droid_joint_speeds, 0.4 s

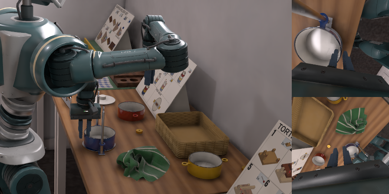R joints 103 36 -91 104 -79 94 -49, 435 -125 1132, 1 0 -100, -89 -46 -1, 16. L joints 72 16 -107 121 64 -81 -3, 255 13 896, -1 0 -100, -93 37 1, 16. Torso joints 482. Base. Camera -531 -1379 1668, 57 74 -35, 81 -58 8

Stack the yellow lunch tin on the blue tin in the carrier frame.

[-0.16, 0.37, -0.15, -0.06, -0.21, -0.15, 0.87, 0.86, 0.30, 0.30, 0.46, 0.36, 0.49, -0.31, 0.61, 0.85, -0.001, 0.000, 0.000, 0.000]
